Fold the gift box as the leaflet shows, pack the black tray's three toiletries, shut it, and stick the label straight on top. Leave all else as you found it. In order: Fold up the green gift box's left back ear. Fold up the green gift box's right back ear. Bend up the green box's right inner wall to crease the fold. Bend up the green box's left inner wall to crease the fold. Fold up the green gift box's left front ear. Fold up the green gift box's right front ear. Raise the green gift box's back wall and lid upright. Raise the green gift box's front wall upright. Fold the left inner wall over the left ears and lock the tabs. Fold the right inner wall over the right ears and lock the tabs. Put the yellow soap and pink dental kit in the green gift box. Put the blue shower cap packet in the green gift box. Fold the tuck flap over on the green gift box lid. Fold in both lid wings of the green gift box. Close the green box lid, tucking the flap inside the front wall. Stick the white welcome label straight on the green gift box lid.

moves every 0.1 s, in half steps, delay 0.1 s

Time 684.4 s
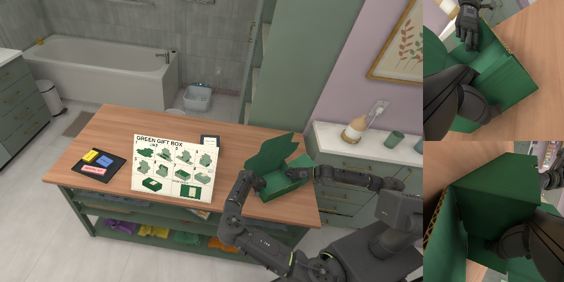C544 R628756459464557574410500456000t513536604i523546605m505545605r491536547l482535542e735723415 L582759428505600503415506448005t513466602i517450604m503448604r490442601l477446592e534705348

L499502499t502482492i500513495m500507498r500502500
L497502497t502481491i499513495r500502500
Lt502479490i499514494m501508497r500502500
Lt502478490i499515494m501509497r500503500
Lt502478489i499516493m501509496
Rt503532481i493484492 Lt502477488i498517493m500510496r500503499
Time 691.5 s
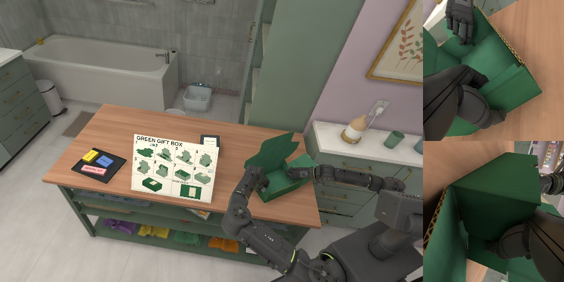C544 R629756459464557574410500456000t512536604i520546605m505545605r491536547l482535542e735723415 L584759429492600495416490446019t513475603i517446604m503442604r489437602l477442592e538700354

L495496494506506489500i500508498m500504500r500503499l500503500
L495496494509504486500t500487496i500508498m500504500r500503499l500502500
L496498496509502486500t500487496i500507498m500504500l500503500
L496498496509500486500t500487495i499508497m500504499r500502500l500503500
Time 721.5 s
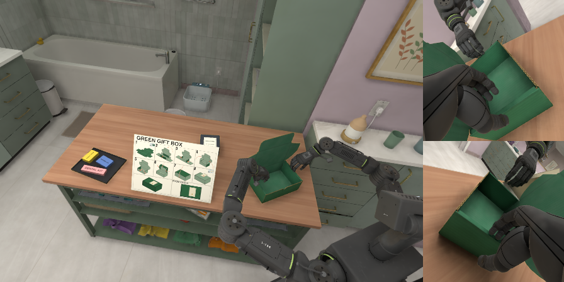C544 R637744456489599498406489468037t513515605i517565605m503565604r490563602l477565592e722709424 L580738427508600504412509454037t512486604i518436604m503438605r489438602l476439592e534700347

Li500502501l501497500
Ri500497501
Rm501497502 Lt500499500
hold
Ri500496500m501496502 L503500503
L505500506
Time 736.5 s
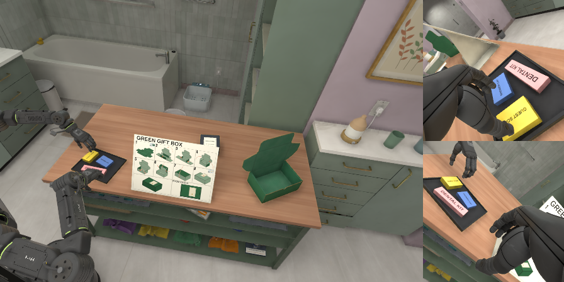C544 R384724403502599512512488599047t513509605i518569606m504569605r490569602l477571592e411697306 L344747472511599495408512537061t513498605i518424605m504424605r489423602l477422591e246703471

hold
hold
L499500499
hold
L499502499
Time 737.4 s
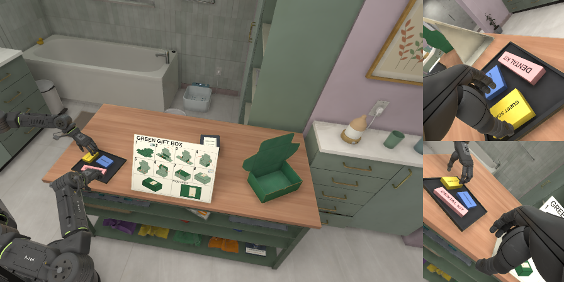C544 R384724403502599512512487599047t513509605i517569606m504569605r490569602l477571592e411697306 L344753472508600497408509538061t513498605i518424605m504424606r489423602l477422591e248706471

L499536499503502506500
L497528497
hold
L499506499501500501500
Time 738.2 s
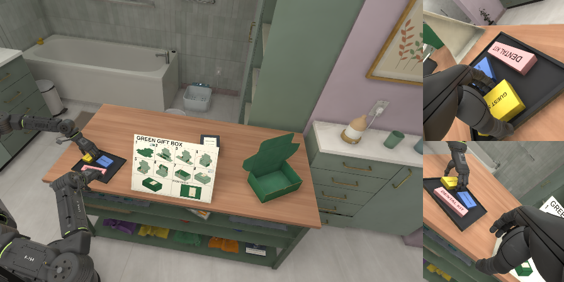C544 R384724403501599512512487599047t513509605i517569606m504569605r490569602l477571592e411697306 L344761472504600499408504539061t513498605i518424605m504424606r489423602l477422591e250707471

Lt500497500i500505500m500505500r500506500l500505501
Lt500496500i500505500m500505500r500505500l500505500
L499500499i500505500m500505500r500505500l500505500
Lt500496500i500505500m500505500r500505500l500504500
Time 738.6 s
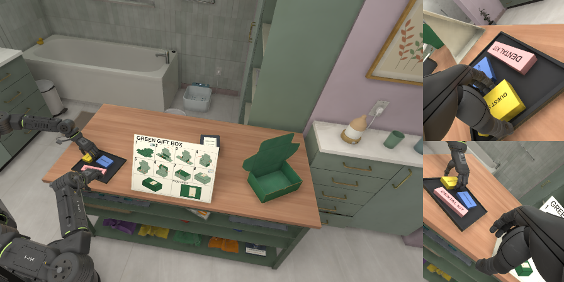C544 R384724403502599512512488599047t513509605i517569606m504569605r490569602l477571592e411697306 L344761472503600499408504539053t513496605i518430605m504430606r489430602l477428592e250707471

Lt500496500i500505500m500505500r500505500l500504500
Lt500496500i500505500m500506500r500505500l500505500
Lt500499500i499500500m500501500r500505500l500505500
Lt500494500i500502500m500501499r501500500l500504500
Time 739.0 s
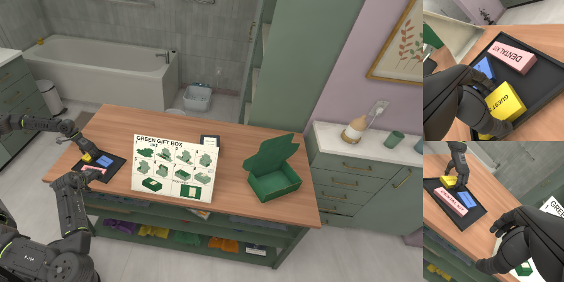C544 R384724403501599512512488599047t513509605i517569606m504569605r490569602l477571592e411697306 L344761472503600499408504539047t513495605i518435605m504435606r489435602l477434592e250707471

Lt500487500i500504500m500501499r501500500
Lt500484499i500507499m500503499r500501500
Li500506499r500501500
Lt501484499i500508499m500505499r500502500l500502500
hold
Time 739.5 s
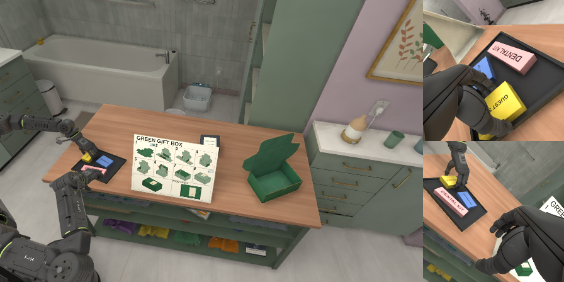C544 R384724403502599512512488599047t513509605i517569606m504569605r490569602l477571592e411697306 L344761472503600499408504539046t513494605i518436605m504435605r489435602l477438592e250707471

hold
L499482499499500496500
L499460499497500494500
L496426498495500489500
R496500501 L493398498493498484500
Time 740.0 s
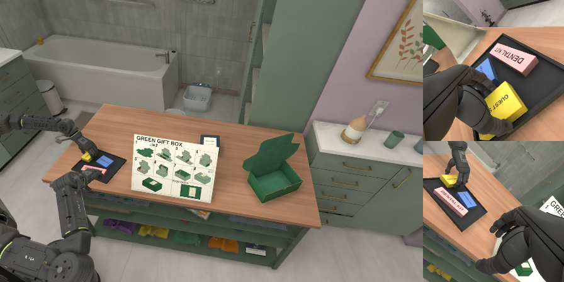C544 R384724403501599512512488599047t513509605i517569606m504569605r490569602l477571592e411697306 L344759472505600498408505539046t513494605i518436606m503436605r490436602l477439592e249706471

R482504522 L479384495493496484500e462468494
R469512548501502499500 L462388489495492486500e444464490
R455518575503504500500 L434408482497484491500
R446520589504504499500 L410430474497478497500
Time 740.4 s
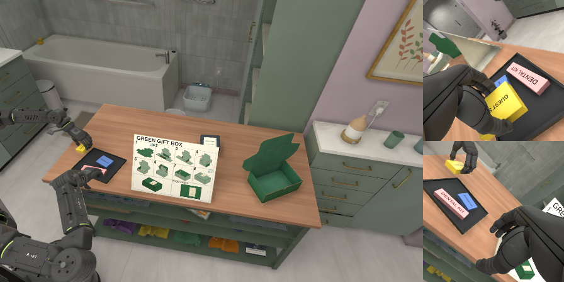C544 R382725406502599512512487598047t513509605i517569606m504569605r490569602l477571592e412696311 L342739471514599495408515536046t513494605i518436606m503436605r490436602l477440592e242701470

R440522594504504499500 L395446470499474501500
R439524596504504499500 L391454465498474504500
R440524597506504500500e487502630 L399460468500474506500
R442524596507504499500e477504625 L416468472500478506500
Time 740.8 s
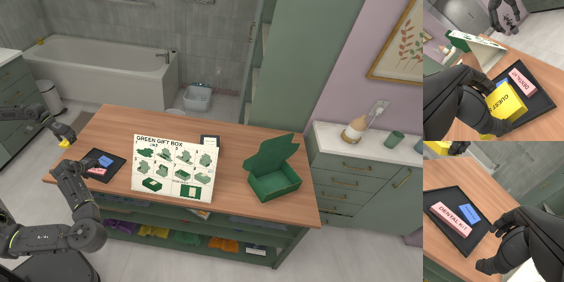C544 R372729423502599514515486598047t513509605i517569606m504569605r490569602l477571592e414695334 L324728467516599497404516522046t513494605i518436606m503436605r490436602l477440592e223698464

R442526596e472504617 L448480483
R445534593504504499500 L476490492500494503500
R453554579499504501500 L494498497
R467576558494502503500
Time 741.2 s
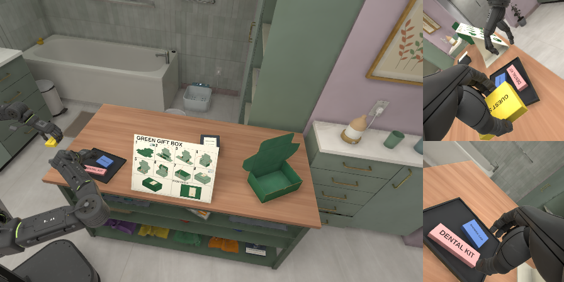C544 R361734441503599516517483597047t513509605i517569606m504569605r490569602l477571592e409696356 L313724463514599498402514512046t513494605i518436606m503436605r490436602l477440592e213699458

R481582532491500503500
R493572512490500501500
R499546501 Lt499484499r500502499
hold
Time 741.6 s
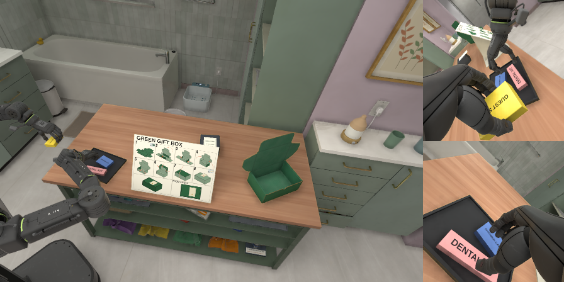C544 R357748449502599511518489598047t513509605i517569606m504569605r490569602l477571592e405703367 L313724463514599498402514512046t513494605i518436606m503436605r490436602l477440592e213699458

L500498497
hold
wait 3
R503498497 L502496496
hold
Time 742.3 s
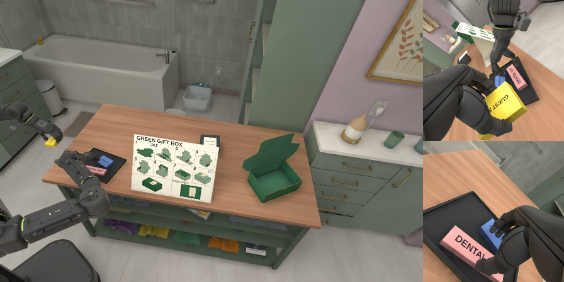C544 R357751449502600510518490598047t513509605i517569606m504569605r490569602l477571592e405704367 L313724463514599498402514512045t513494605i518436606m503436605r489436602l477440592e213699458

hold
hold
R500516497499500501500e498504504
R501534499496500501500e496510507
R501546499493500501500
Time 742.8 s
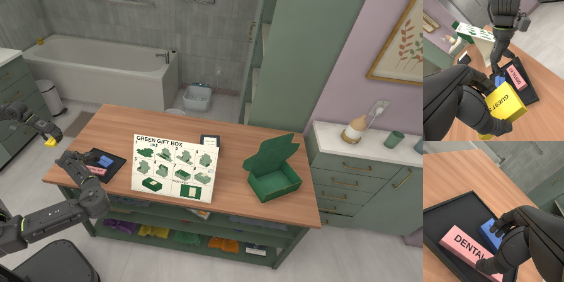C544 R357751449502600509518490598047t513509605i517569606m504569605r490569602l477571592e405704367 L313724463514599498402514512045t513494605i518436606m503436605r489436602l477440592e213698458

R501546499491500503500
R500538497493500501500
R500528497496500501500
R500516497
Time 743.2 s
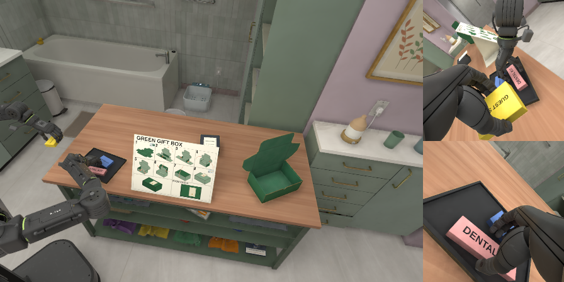C544 R357760450501600504518495598047t513509605i518569606m504569605r490569602l477571592e404707368 L313724463514599498402514512045t513494605i518436606m503436605r489436602l477440592e213699458

R500508497
Rt500502500i500497500m500497500r500497500l500497500
Rt500505500i500495500m500495500r500495500l500495500 L501500499
Rm500495500
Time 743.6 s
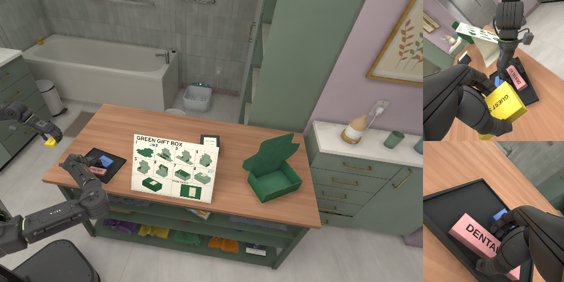C544 R357761449500600503518497598046t512509605i517568606m504569605r490569602l477571592e404708369 L313724463514599498402514512045t513494605i518436606m503436605r489436602l477440592e213698458

Ri500495500m500495500r500495500l500496500
Ri500494500m500495500r500495500l500495500 Lt501485499i499508499m501504500r500501500
Ri500494500m500495500r500495500
Rt500505500i500494500m500495500r500495500l500495500
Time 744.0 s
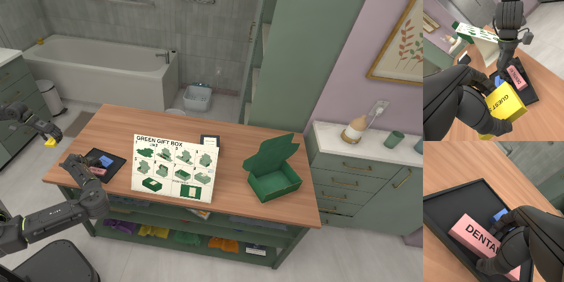C544 R357761449500600503518497598039t512510605i517562606m504562605r490562602l477565592e403708369 L313724463514599498402514512046t513494605i518436606m504436605r489436602l477440592e213699458

Rt500501500i500494500m500495500r500496500l500495500
Ri500494500m500495500r500496500l500495500
Ri500494500m500495500r500496500l500495500
Ri500499500m500495500r500496500l500495500
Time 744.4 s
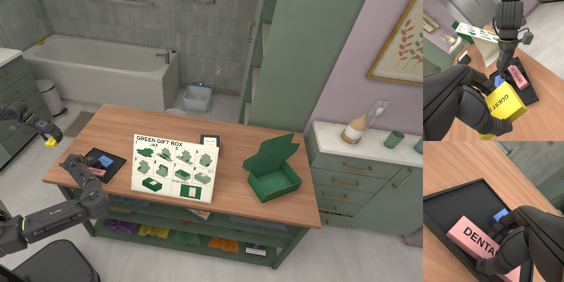C544 R357761449500600503518497598034t512510605i517556606m504556605r490557602l477559592e403708369 L313724463514599498402514512046t513494605i517436606m504436606r489435602l477440592e213699458

Ri500500499m500495500r500496500l500495500
Rt501507499i500495498m500499499r500493500l500493500
Rt501513499i500492498m500499499l500495500
Rt501517498i500491498m500498498r500498499
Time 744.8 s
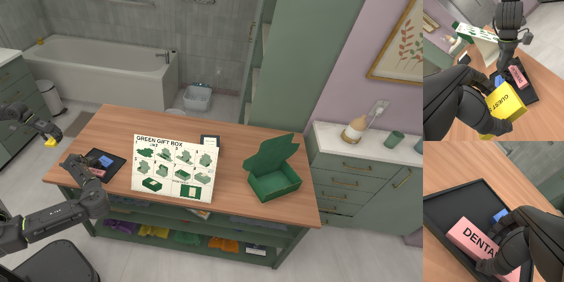C544 R357761450500600503518497598032t512509604i518554605m504553606r490553602l477552592e403708369 L313724463514599498402514512046t513494605i517436606m504436606r489435602l477440592e213699458

Rr500497499
Rt501518498m500497499l500499500
Ri499492498r500498499
hold
Rr501497499
hold
Rr500498499
R501504499
R500488497504500499500
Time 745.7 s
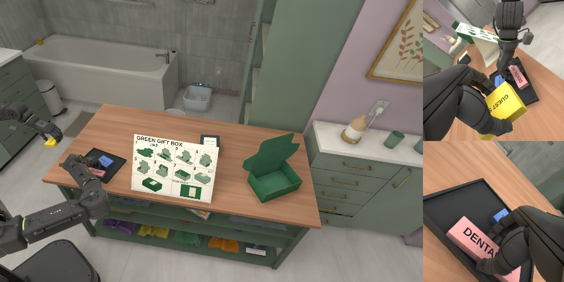C544 R357761449500600503518497598030t512510604i517553606m503553605r489552602l477548592e404708369 L313724463514599498402514512046t513494605i517436606m504436606r489435602l477440592e213699458

R500466497507500499500
R502428496514500498500
R500396492519500496500e509452483
R508382479519500496500e514444471
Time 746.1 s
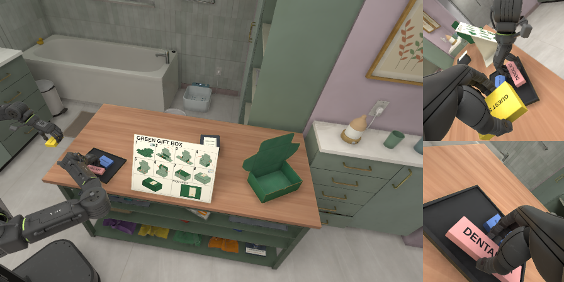C544 R357753450501600508518492598030t513511604i517553606m503553605r489552602l477548592e404706367 L313724463514599498402514512046t513494605i517436606m504436606r489435602l477440592e213699458

R517388462516500496500t500516498i500490497e520446454
R532412435509498497500e528458427
R544436412503496500500e533472403
R552454397497494500500e535478382
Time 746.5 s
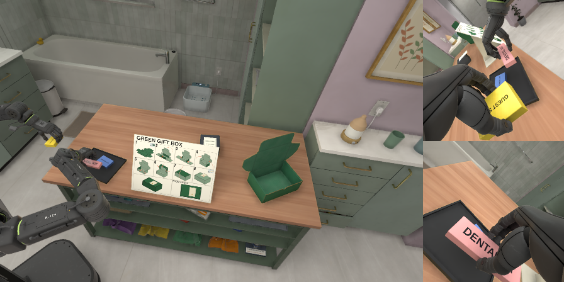C544 R361734442503598517517483597030t513510604i517553606m503553605r489552602l477548592e408697359 L313724463514599498402514512046t513494605i517436606m504436606r489435602l477440592e213698458

R556462390494494503500
R556466390493496501500
R556468393493496501500
R550472401494496500500t499517498
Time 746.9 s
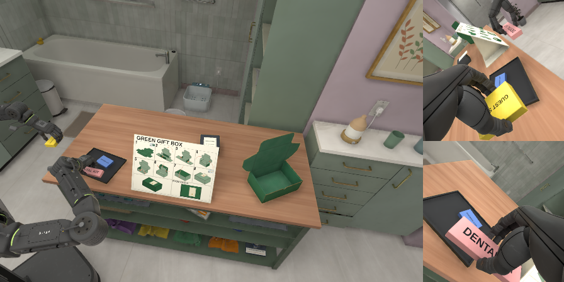C544 R371728423502599515514485598030t513510605i517553606m503553605r489552602l477548592e413694337 L313724463514599498402514512046t513494605i517436606m504436606r489435602l477440592e213699458

R542476417496496501500
R526484446
R512492475496498501500
hold
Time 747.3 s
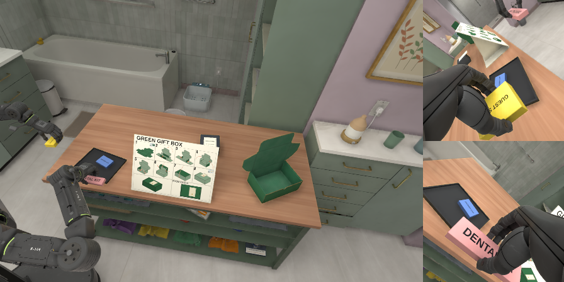C544 R378724410501599513512487598030t512511605i517553606m503553605r489553602l477548592e413695317 L313724463514599498402514512046t513494605i517436606m504436606r489435602l477440592e213699458

hold
hold
hold
hold
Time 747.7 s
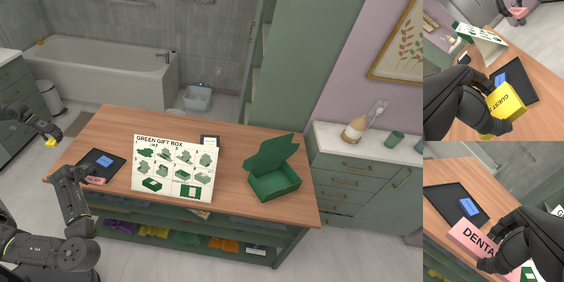C544 R378724410501599512512488599030t512511605i517553606m503553605r489553602l477548592e413695317 L313724463514599498402514512046t513494605i517436606m504436606r489435602l477440592e213699458

R497500497
hold
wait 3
B500498501
B501494501
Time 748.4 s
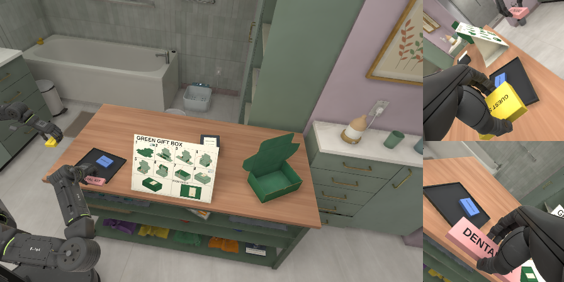C544 R378724409501599512512488599030t512511605i517553606m503553605r489553602l477548592e413695317 L313724463514599498402514512046t513494605i517436606m504436606r489435602l477440592e213699458

B502490502
B503486503
B504482505
B505478506
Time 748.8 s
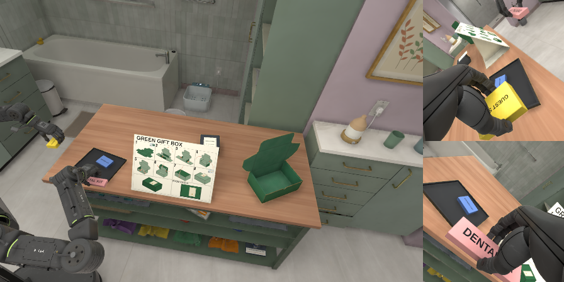C544 R382724408501599512511488599030t512511605i517553606m503553605r489553602l477548592e417695316 L317724461514599498402514511046t513494605i517436606m504436606r489435602l477440592e216699456

B506474507
B506470507
B507467508
B508463509
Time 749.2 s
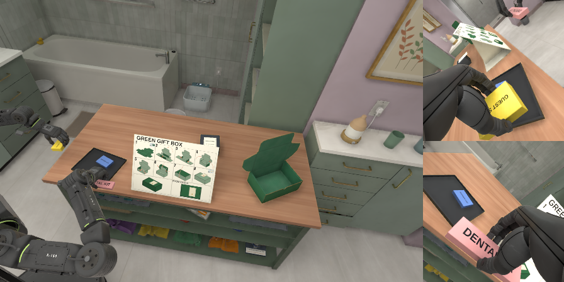C544 R391724405501599512509488599030t512511605i517553606m503553605r489553602l477548592e428695313 L325724456514599499401514509046t513494605i517436606m504436606r489435602l477440592e224699449

B509459510
R501500499 Lt500485499m499504499 B509456511
B510453512
B511450513
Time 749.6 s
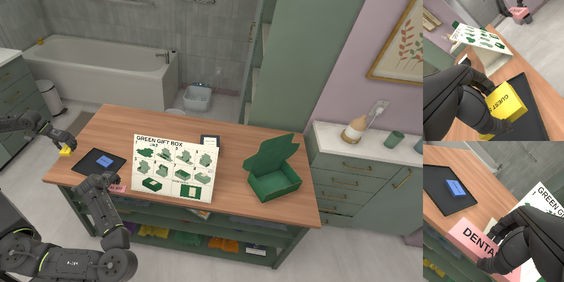C544 R406724400500599512506488599030t512511605i517553606m503553605r489553602l477548592e445695310 L339724449514599499401514506046t513494605i517436606m504436606r489435602l477440592e237699440

B512447513
B512444514
B513442514
B513439515
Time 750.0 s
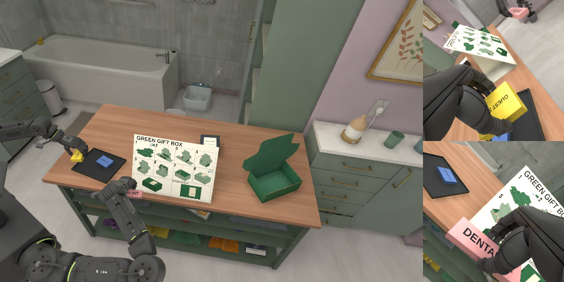C544 R426724394500599512501488599030t512511605i517553606m503553605r489553602l477548592e467695306 L356724441514599500401514501046t513494605i517436606m503436606r489435602l477440592e254699427

Rm500498500r501498499 B514437516
B514435517
B515433517
B515431517
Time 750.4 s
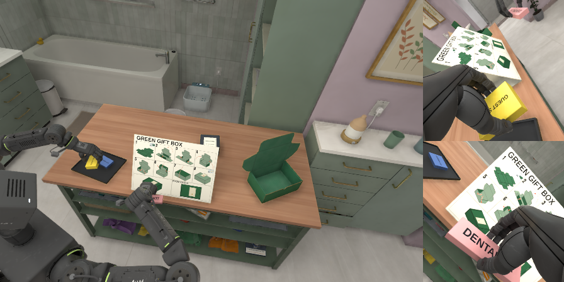C544 R449724388499599512497488599030t512511605i517553606m503554606r490553602l477548592e494695302 L377724432514599500401514497046t513494605i517436606m503436606r489435602l477440592e276699413

B516430517
B516429517
B516428518
B516428518
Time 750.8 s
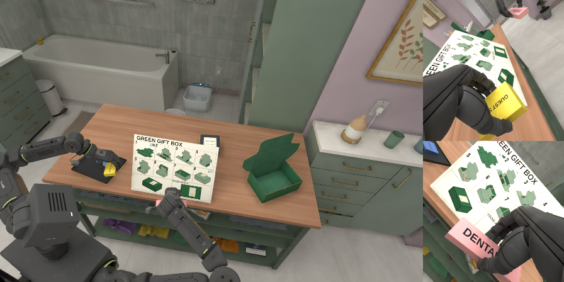C544 R476724383499599512491488599030t512511605i517553606m503554606r490553602l477548592e525695300 L401724423514599501401514491046t513494605i517436606m503436606r489435602l477440592e301699399

B516427518
B516426519
B517426519
B517427518
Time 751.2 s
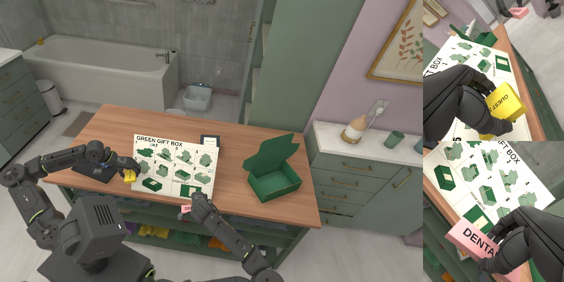C544 R503724380498599512486488598030t512511605i517553606m503554606r490553602l477548592e557695299 L427724415514599502402514486046t513494605i517436606m503436606r489435602l477440592e327699386

B516427518
Lt499485499 B516428518
B516429518
B515430518
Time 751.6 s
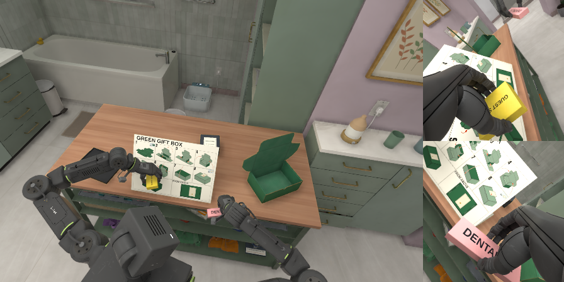C544 R530724378497599512480488597030t512511605i517553606m503554606r490553602l477548592e589695300 L452724408514599503403514480045t513494605i517436606m503436606r489435602l477440592e355699374

B515430517
B515432517
B515434517
B514436516
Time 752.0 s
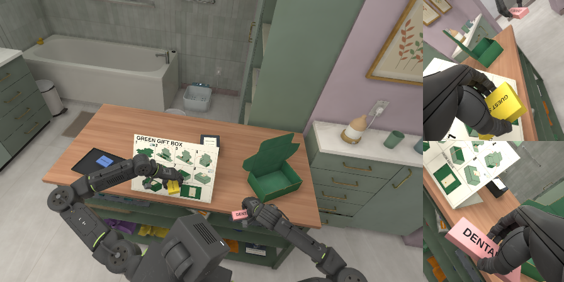C544 R557724377497599512475488596030t512511605i517553606m503554606r490553602l477548592e619695303 L477724403513599503404514475045t512494605i517436606m503436606r489435602l477440592e382699364

Rt501516498m500497499r500498500 B514438515
B513441515
B512443514
B512445513
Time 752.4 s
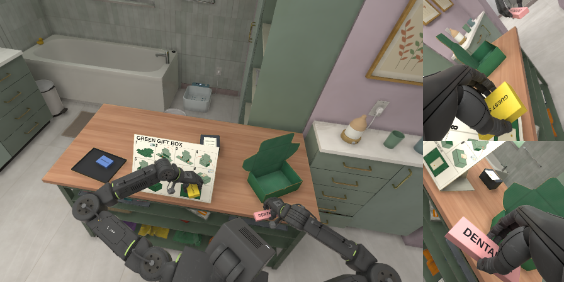C544 R580724378496599511471488595030t512511605i517553606m503554606r490553602l477548592e646695307 L499724401513599504405514471045t512494605i517436606m503436606r489435602l477440592e406699356

B511448513
B511452512
B510455511
B509458511
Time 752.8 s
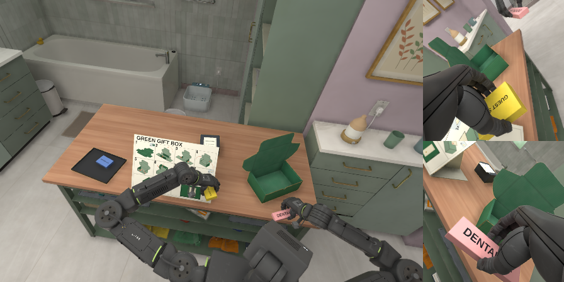C544 R599724379496599511467488594030t512511605i517553606m503554606r490553603l477548592e669695311 L517724399513599505407514467045t512494605i517436606m503436606r489435602l477440592e427699351

B508461510
B507465509
B507469508
B506472507
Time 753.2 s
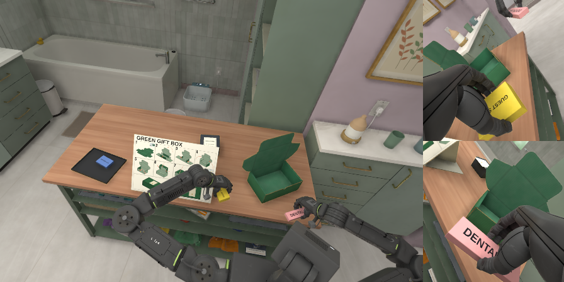C544 R613724380495599511464488593030t512511605i517553606m503554606r490553603l477548592e685695314 L531724398513599505408514464045t512494605i517436606m503436606r489435602l477440592e442699347

Rt502516498r500497499 B505476506
B504480505
B503484504
B502488503
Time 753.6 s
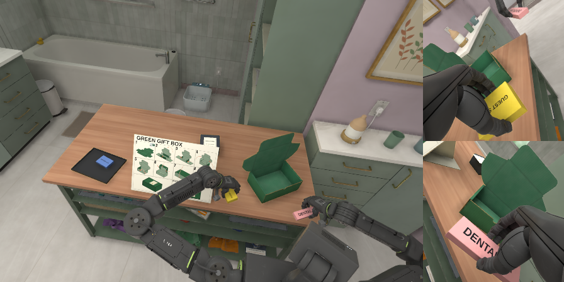C544 R621724382495599511463488592030t512511605i517553606m503554606r489553602l477548592e696695317 L539724397513599505408514463045t512494605i517436606m503436606r489435602l477440592e452699345

B502493502
B501497501
hold
hold
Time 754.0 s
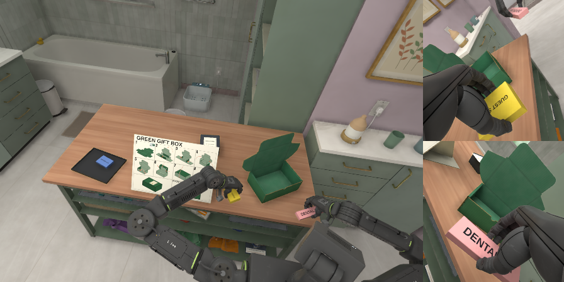C544 R624724382495599511462488592030t513511605i517553606m503553606r489553602l477548592e699695318 L541724397513599505408514462045t512494605i517436606m503436606r489435602l477440592e455699344

Lt501485499r499501500
hold
hold
R492504521
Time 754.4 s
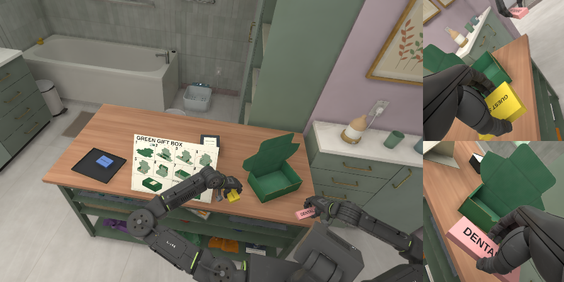C544 R623724382495599511462488592030t513511605i517553606m503553606r489553602l477548592e699695318 L541724397513599505408514462046t512494605i517436606m503436606r488435602l477440592e455699344

R483508546
R475514576499498499500
R470518594
R467520605499498499500
